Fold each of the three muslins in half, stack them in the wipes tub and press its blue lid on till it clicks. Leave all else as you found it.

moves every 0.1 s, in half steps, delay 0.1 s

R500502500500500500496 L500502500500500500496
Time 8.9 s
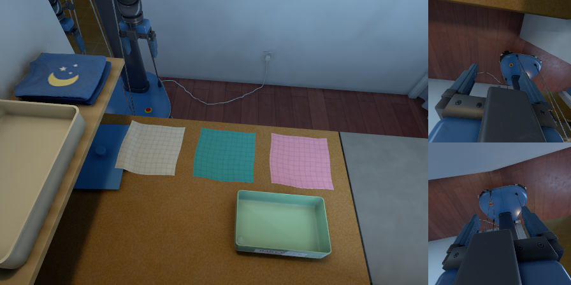C557 R352685488500600500401500516094e309632555 L436665456500600500401500516094e417631529

R504496499498492500500 L497500504496508497500
R512488498494478499489 L493498509488522496489
R523480495490464499500 L486494514487538494500
R531472494490452499487 L483492520489550492482
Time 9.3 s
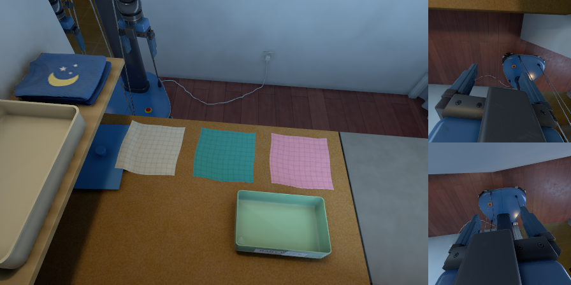C557 R354683487501600497400501505083e309632555 L435664457502600495404503527089e416632532

R533468492490446501500 L481492522493556491500
R536468491490444501493 L481494522497558492493
R536468491490444501500 L481496522499558492500
R536466491490442503493 L481496522501558490493
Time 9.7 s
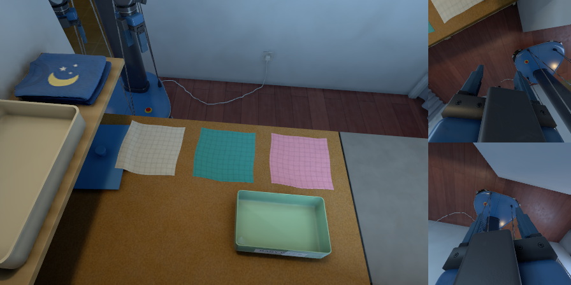C557 R361676486503599490407499464069e310632553 L431662462505599489424511564069e414632541

R536468491489442505500 L479494521503558490500
R536466491489444505493 L479494523503558490493
R538466491491444505500 L481494524503558490500
R535468493493444505493 L481494522503558490493
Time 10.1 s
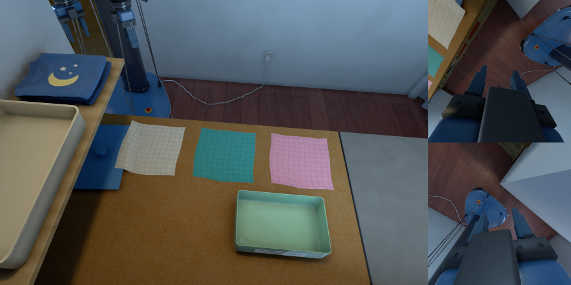C557 R369668484506599484431492428055e313632550 L427660467507599488460514591055e414631547

R536470491497444504500 L481494522504558488500
R536470491502444502496 L481494522506556489496
R531474492506450501500 L484494518506550489500
R523480493508462499500 L486496514503540490500
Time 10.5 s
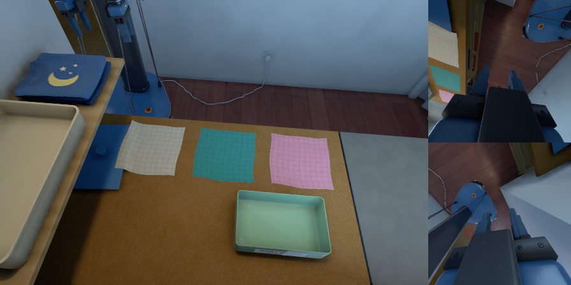C557 R377660482510599486467490406044e319631545 L423658471510599488503512599044e414631552

R513488496506476499500 L491498509503524494500
hold
L500502502
hold
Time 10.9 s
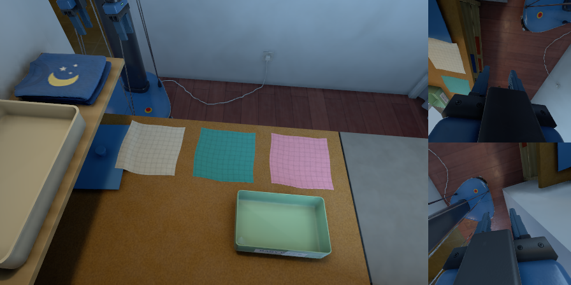C557 R379658481512599491481494402044e322630541 L421658473512598488519510598044e415630554

R502502500
hold
R500502500
L500504500
hold
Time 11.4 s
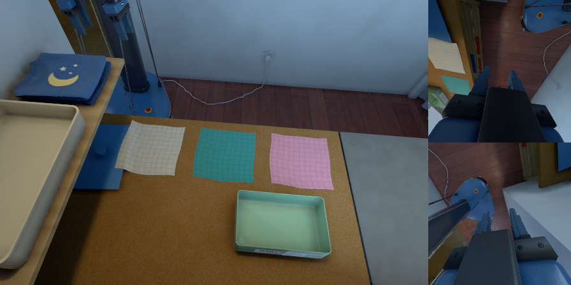C557 R380658481512599491481494402044e322630541 L421658473512598488518510598044e415630554

hold
hold
B500501500
B502505500
B504511501
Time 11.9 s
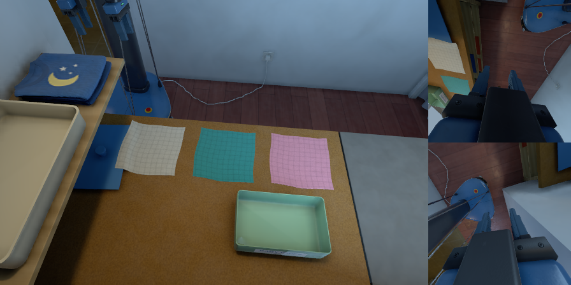C557 R380658481512599491481494402044e322630541 L421658473512598488518510598044e415630554

B505517501
L504504497500500500500 B507523501
B509528501
B510533501
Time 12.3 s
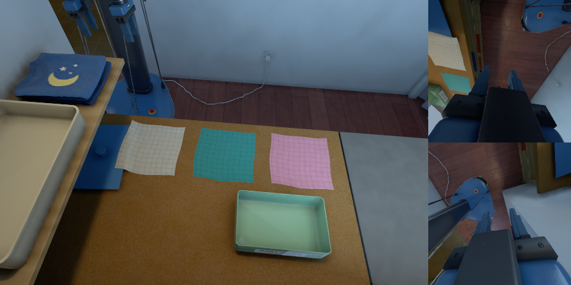C557 R387658477512599491481494402044e329630537 L429658469513598487518510598044e422630551

B511537502
B513541502
L502504500 B515545502
B516550502
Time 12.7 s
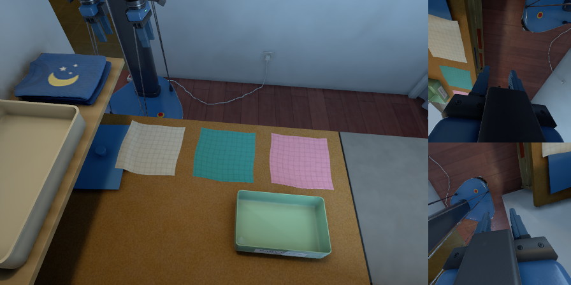C557 R404658469512599491482494402044e344630530 L445658462513598487518510598044e437630544

B517554502
B518557502
B518560503
B519563503
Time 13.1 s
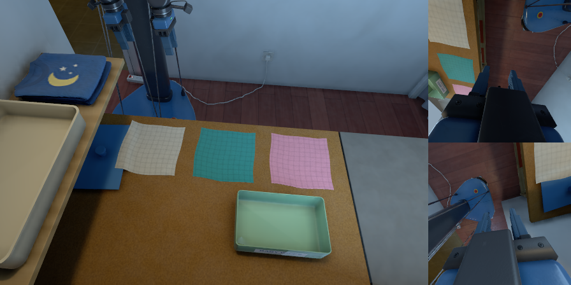C557 R428658458512599491483494402044e366630519 L469658451513598488517510598044e459630534

B520564503
B521566503
B521568503
B522569503
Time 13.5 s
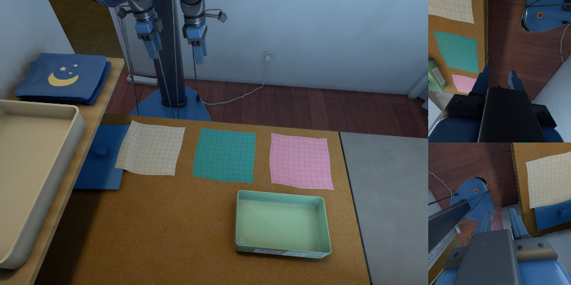C557 R456658446512599492484494402044e393630505 L497658439513598488516510598044e486630522

B522569503
B522569503
B521569503
B521569503
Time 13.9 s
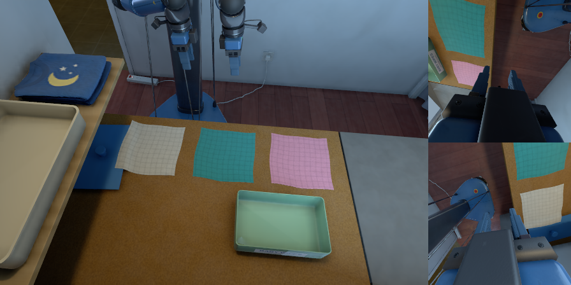C557 R486658432512599492484494401044e423630491 L528658425513598488515510598044e515630508

B521567503
B521565503
B520563503
B519561503
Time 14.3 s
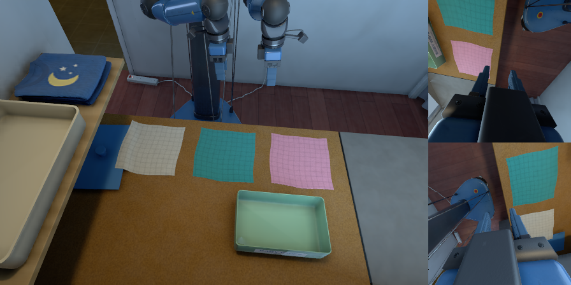C557 R515658419512599492485494401044e451630478 L557658413513598488514510598044e544630496

B518557503
B517554502
B516551502
B514547502
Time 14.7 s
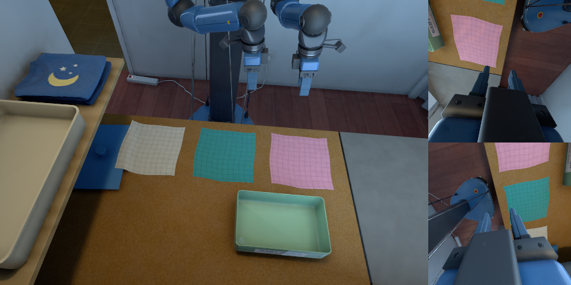C557 R540658409512599492486494401044e476630467 L582658403513598488513510599044e568630485

B513542502
B512538502
B511533502
B509529501
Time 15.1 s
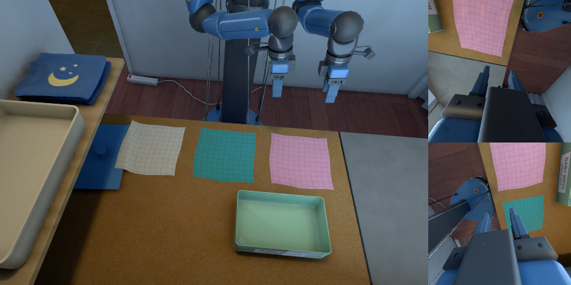C557 R558658401512599492487494401044e495630459 L600658396513598488513510599044e587630478

B507523501
B505518501
B504512501
B502507500
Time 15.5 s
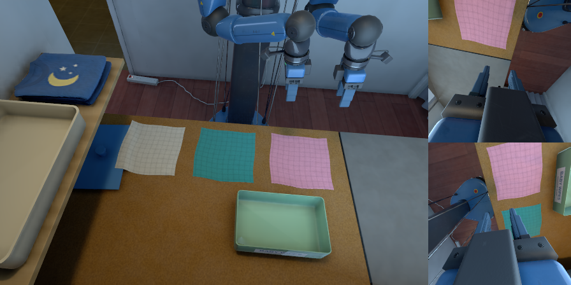C557 R567658397512599492487494401044e505630454 L609658392513598488512510599044e597630473

hold
hold
hold
hold
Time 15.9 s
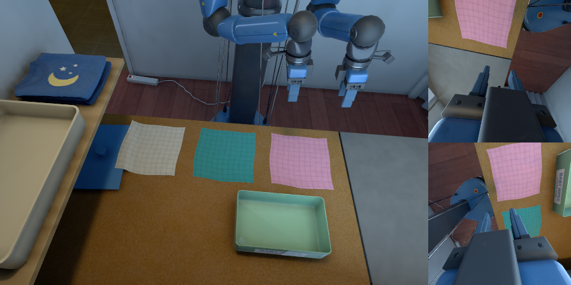C557 R568658397513599492487494401044e507630453 L610658392513598488513510599044e599630473

hold
hold
E495499
E475496
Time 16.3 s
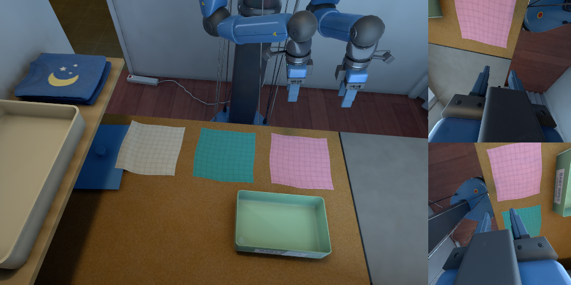C557 R568658397513599492487494401044e507630453 L610658392513598488513510599044e599630473

E451492
E435489
E442490
hold
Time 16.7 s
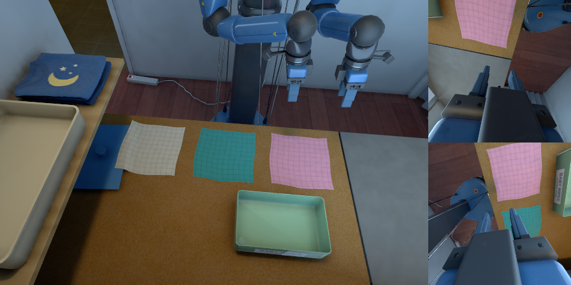C557 R568658397513599492487494401044e507630453 L610658392513598488513510599044e599630473

hold
hold
hold
hold
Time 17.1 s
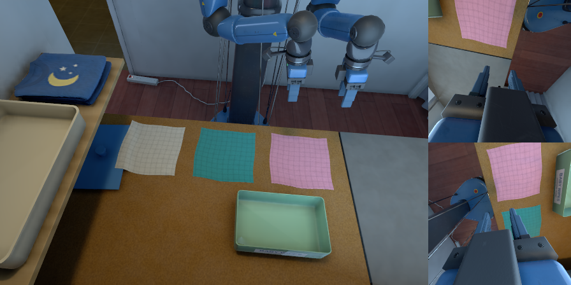C557 R568658397513599492487494401044e507630453 L610658392513598488513510599044e599630473

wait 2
R500504500 L500504500
R500512500e500510500 L500512500e500510500
R500524500e500524500 L500524500e500524500
R500536500e502536500 L500536500e500536498
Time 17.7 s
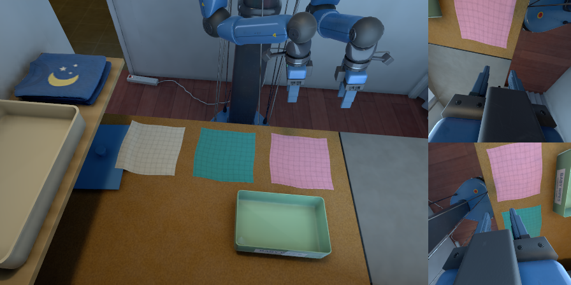C557 R568660397513599492487494401044e507630453 L610660392513598488513510599044e599631473

R500544500e500540500 L500544500e500540500
R500554500e498542502 L500554500e500540504
R500552500e498542502 L500552500e500540504
R500546500e500542500 L500544500e500542500
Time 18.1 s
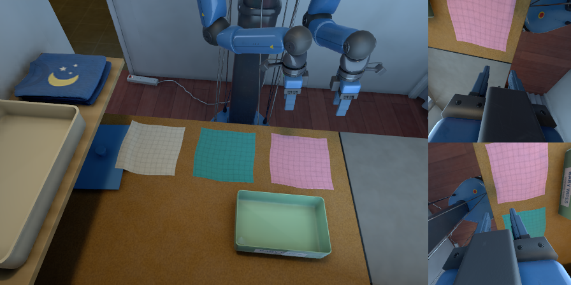C557 R568670397512599492487494401044e507639454 L610670392513598488512510599044e599639473

R500540500e500542500 L500540500e500542498
R500540500e500540500 L500542500e500542500
R500542500e500540500 L500544500e500540500
R500540500e500540500 L500540500e500540498
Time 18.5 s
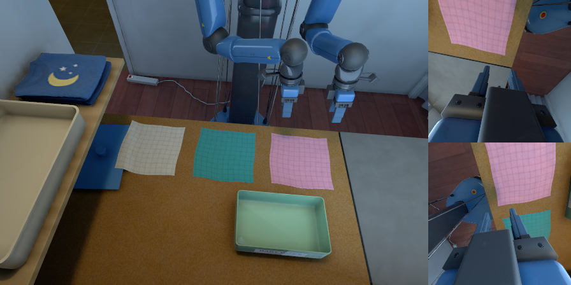C557 R568679397513599492487494401044e506648454 L610679392513598488513510599044e599648474

R500540500e500540500 L500540500e500540498
R500542500e500540500 L500540500e500540500
R500542500e500540500 L500540500e500540500
R500542500e500540500 L500542500e500540500
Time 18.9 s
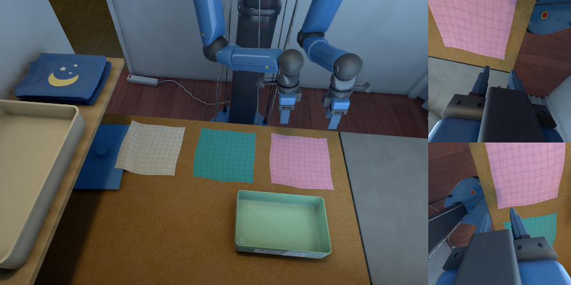C557 R568688397513599492487494401044e506657454 L610688392513598488513510599044e599657473

R500540500e502540500 L500542500e500540500
R500540500e500540500 L500542500e500540500
R500540500e500540500 L500540500e500540500
R500536500e502540498 L500534500e500540496
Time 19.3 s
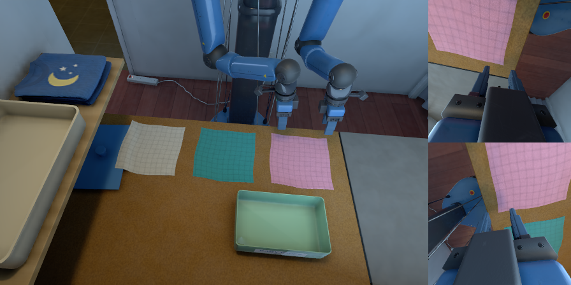C557 R568697397513599492487494401044e506666454 L610697392513598488513510599044e599666474

R500524502e504534496 L500524500e499536494
hold
R500504500
hold
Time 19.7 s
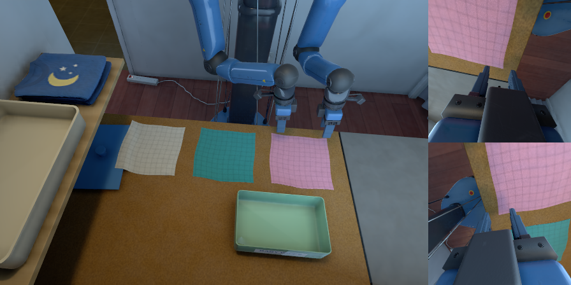C557 R568700397513599492487494401044e507672453 L610700392513598488513510599044e599673473

hold
hold
R502522496505500506500 L500522498505500506500
R505542489507500511500 L502542496511500511500
R505552487507500511500 L503552494513500513500
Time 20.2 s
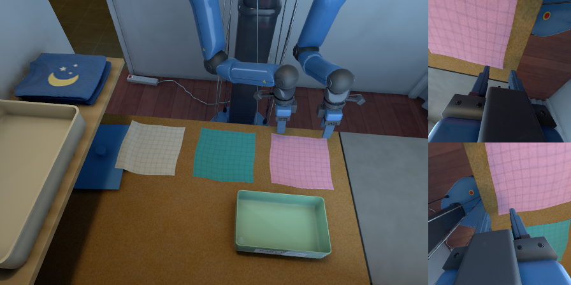C557 R568702397511599493487495401044e508672453 L610702392512599489512509599044e599673472

R505554491507500511500 L503554492511500511500
R502548496505500510500 L502548496509500509500
R500534500505500506500 L500534500507500507500
R500522500502500504500 L498522502
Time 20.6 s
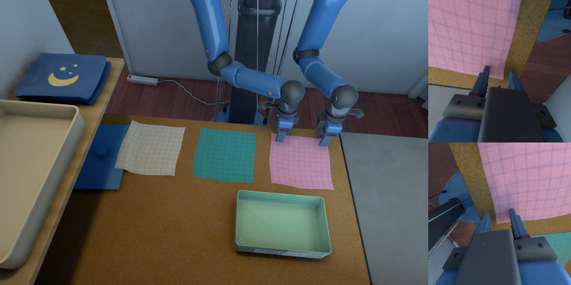C557 R569713395502600499488499401044e511671450 L611713390503600498512501599044e598673468

R500516500 L498518502
hold
R500516500 L498518502504502502500
hold
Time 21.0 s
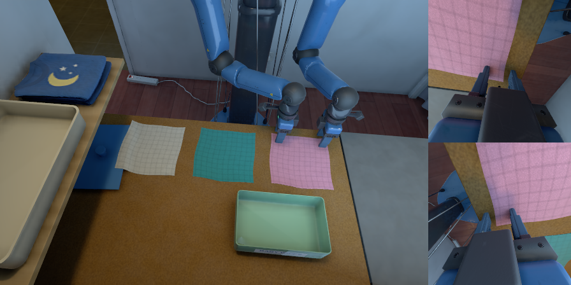C557 R569714395500600498487498401044e512670449 L611714390502600498512502599044e598673468

hold
R500512500 L498514502
R500510500504500498460 L498512502504500502460
R500510500504500498460 L498512502504500502460
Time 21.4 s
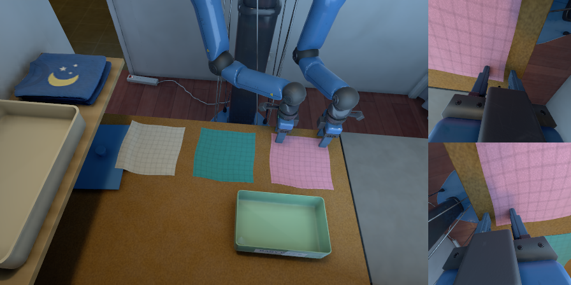C557 R569714395500600498487498401044e512670449 L611714390501600498512502599044e598673468

R500510500504500498460 L498510502504500500460
L498512502504502500460
R500510504502498500462
hold
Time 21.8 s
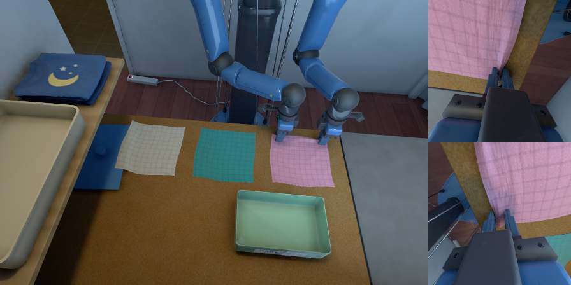C557 R569714394501600499487499401017e512670449 L610714389501600498513502599005e598674467

hold
L501512510
hold
hold
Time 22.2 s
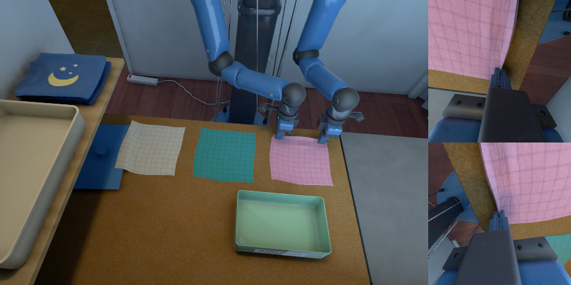C557 R569714394501600498488499401003e512670449 L610714389501600498513502599002e598674467

R500488502500502496500 L501488506498498498500
R498468498497502494500 L500470502494498499500
R498472498 L500472498494500499500
hold
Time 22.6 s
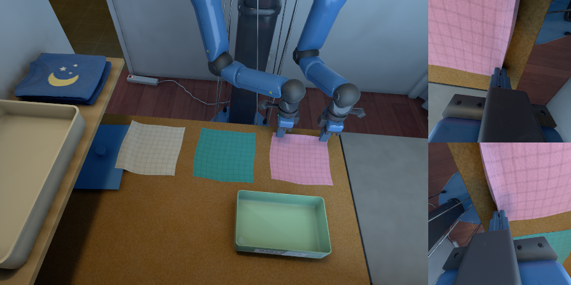C557 R569710394503600497487498401003e511671449 L610710390501600495512505599002e598674468

hold
hold
hold
hold
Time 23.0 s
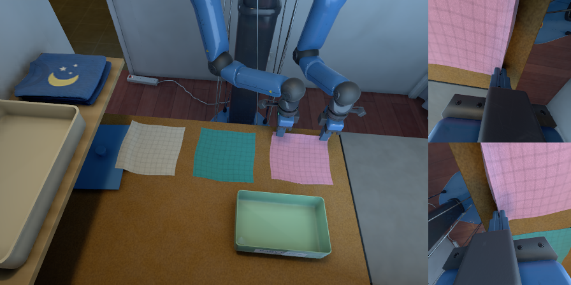C557 R569709394503600498487498401003e511670449 L610709389502600495512505599002e598673468

hold
R500504500
hold
hold
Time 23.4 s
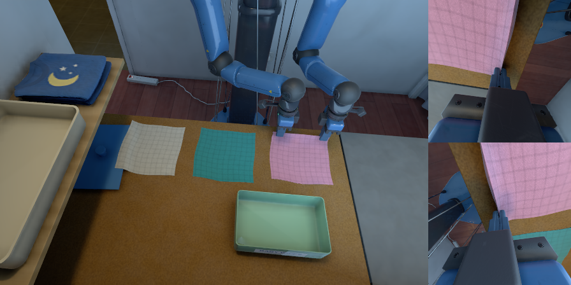C557 R569709394503600497487498401003e511670449 L610709389502600495512505599002e598673468

hold
R498472480494498499500 L498472480490500499500
R494442458490498497500 L496442458482500498500
R490442439490500497500 L492440438480500498500
R488458423492500497500 L490458423484498500500
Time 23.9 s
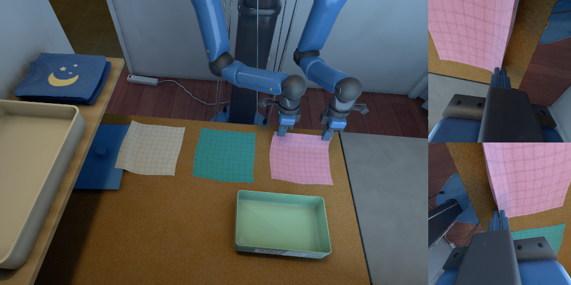C557 R568703390504600494488494401003e512670447 L610703385503599488512512599002e598674466

R487480411492500499500 L489480411490498499500
R487502409494500501500 L489502409
R487526413 L489526413
R490544421498498502500 L490544421500500500500
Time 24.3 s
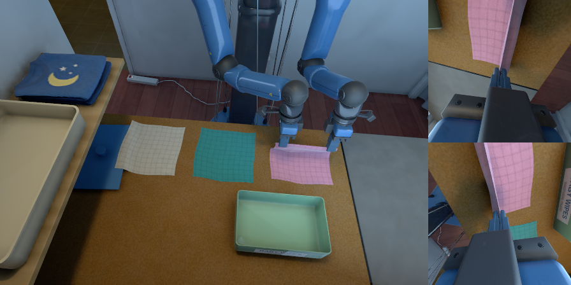C557 R566697371506599488488489401003e516666437 L607697367504598480511519597002e600674450

R492556437 L494556438502500500500
R494558454 L495558454504500500500
R495548470498500500500 L497550470504500500500
R496536482498500502523 L498536484504500502523
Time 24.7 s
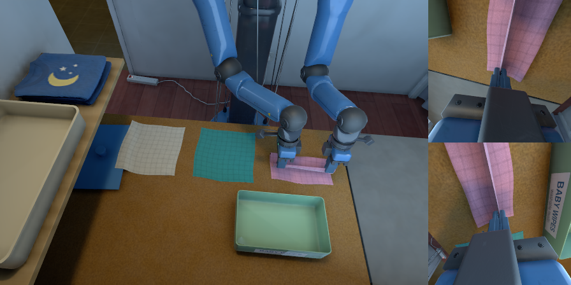C557 R564708357505599488489489401003e517662430 L606708352504598483511517598002e600672439

L499520494
L502506498502500500500
hold
L500502502
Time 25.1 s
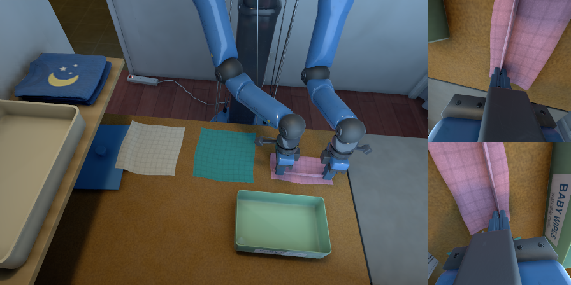C557 R563712354504599488489488401010e518661428 L605712349503599485511514598002e600672436

hold
hold
hold
hold
R496478504 L496478504
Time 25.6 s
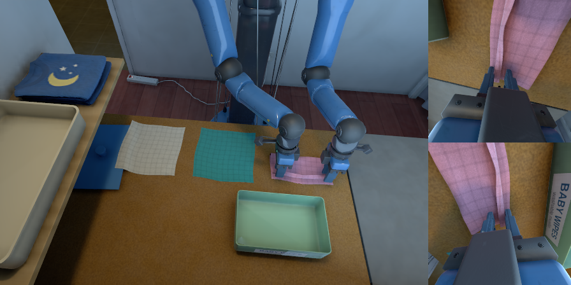C557 R563712354504599487489488401026e518662429 L605712350503599485511514598025e600672436

R491456511498500500504 L489456513500500502504
R473450533 L471452535
R453458557498500500508 L451458557500500502508
R439474572498502500500 L441472572498500504500
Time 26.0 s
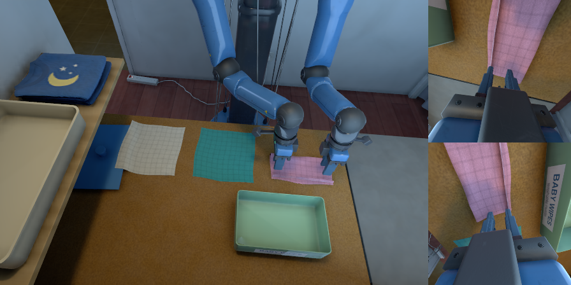C557 R559703359504599486489487401028e516663431 L601703355502599485511514598033e600672438

R433490579498502500505 L435488579498500504504
R434496581498500502500 L434496581
R435498579498500502503 L433498579500502502504
R435500577 L433500579
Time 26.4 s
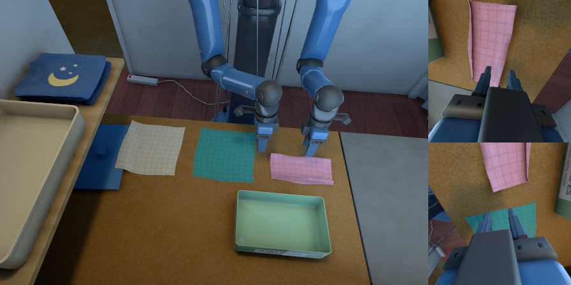C557 R545699376504599484489484402041e505671447 L587700372501599484511516598041e599674452

R433504579500500502500 L433504579500500504500
R433512577502500504500 L433512577502500504500
R435520573504502504500 L435518573506500501500
R448522559507502505500 L446522560508500499500
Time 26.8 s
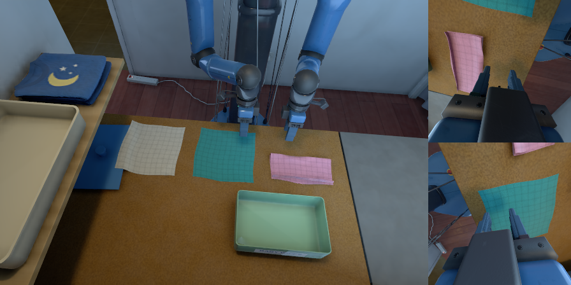C557 R531701393502599484488485402041e494674464 L572701389499599485511515598041e603674464

R462522542507500505503 L460522544508500499503
R480514520504500504500 L478516522
R495506507 L492508505502500502500
hold
